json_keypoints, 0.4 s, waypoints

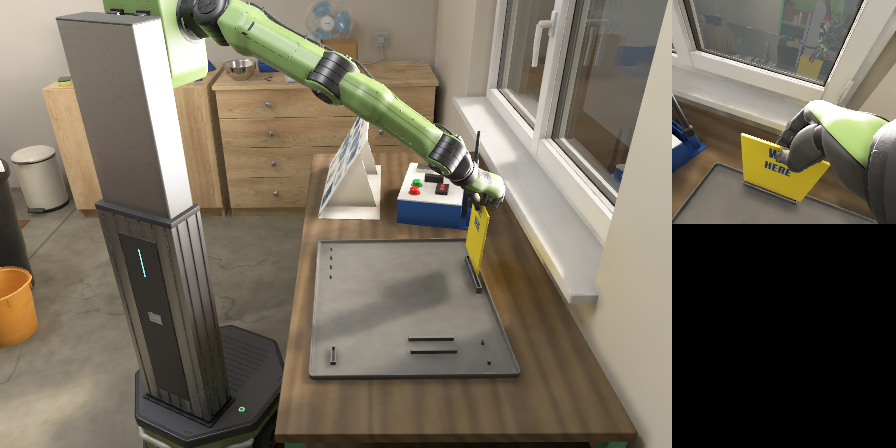R 182 -798 210, 36 13 -92, 44 -90 4, 0, tips 15 40 123, 23 53 125, 6 53 125, -10 42 56. Base. Camera -999 -1030 825, 77 41 -49, 46 -89 -2
{"arm": {"points": [139.4, -813.7, 321.4, 178.1, -788.9, 210.1, 186.8, -806.9, 210.9], "thumb": [14.8, 39.6, 123.2], "index": [22.8, 53.0, 124.9], "middle": [5.9, 52.6, 124.7], "ring": [-9.9, 42.2, 55.7]}, "base": [0.0, 0.0, 0.000]}

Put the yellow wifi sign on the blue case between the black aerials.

{"arm": {"points": [142.1, -840.6, 468.0, 176.5, -792.3, 363.2, 188.4, -808.3, 361.6], "thumb": [22.2, 82.6, 94.4], "index": [18.3, 30.4, 112.7], "middle": [4.2, 29.7, 109.7], "ring": [-9.9, 42.2, 55.6]}}
